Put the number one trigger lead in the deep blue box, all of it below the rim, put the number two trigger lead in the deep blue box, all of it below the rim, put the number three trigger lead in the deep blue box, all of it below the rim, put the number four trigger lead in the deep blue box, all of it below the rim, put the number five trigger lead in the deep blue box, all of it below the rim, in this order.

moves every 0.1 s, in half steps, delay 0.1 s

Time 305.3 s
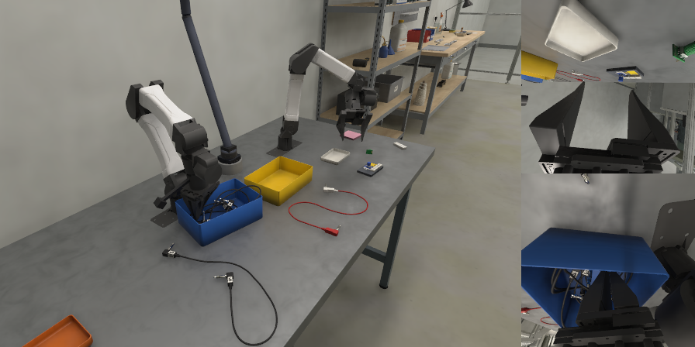C529 R451648451508599512418499557003 L594637566494566426600501493075

hold
hold
hold
hold
hold
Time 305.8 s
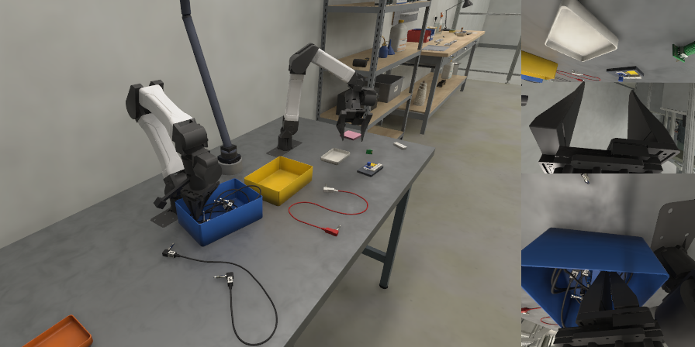C529 R451648451508599512418499557003 L594637566494566426600501493075

hold
hold
hold
hold
hold
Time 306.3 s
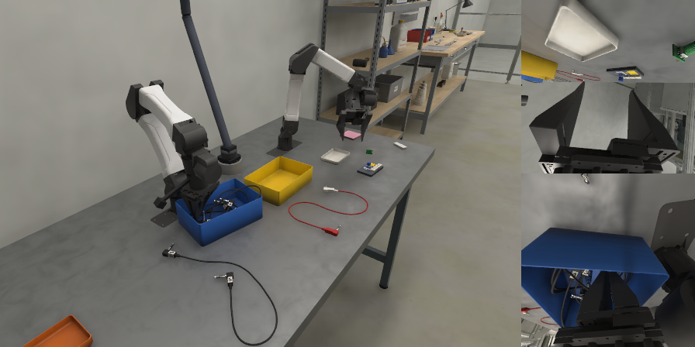C529 R451648451508599512418499557003 L594637566494566426600501493075

hold
hold
hold
hold
hold
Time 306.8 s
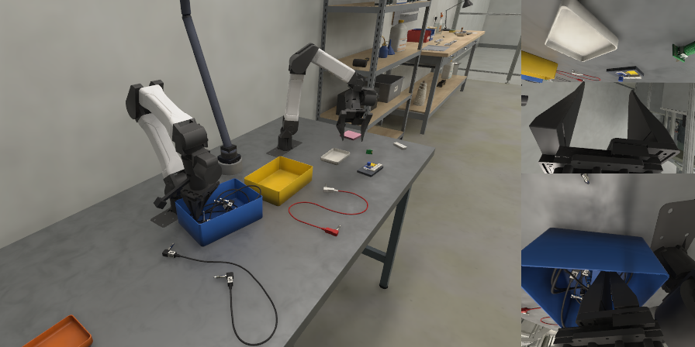C529 R451648451508599512418499557003 L594637566494566426600501493075

hold
hold
hold
hold
hold
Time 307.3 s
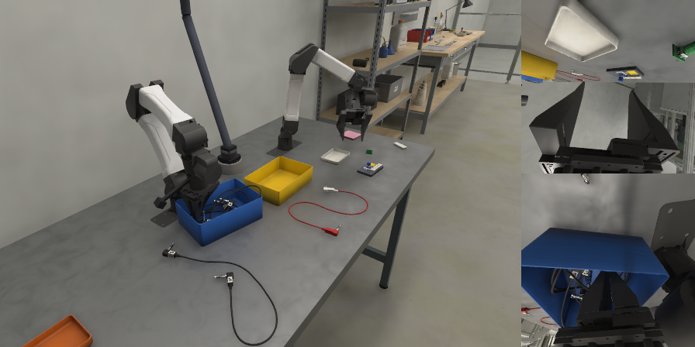C529 R451648451508599512418499557003 L594637566494566426600501493075

hold
hold
hold
hold
hold
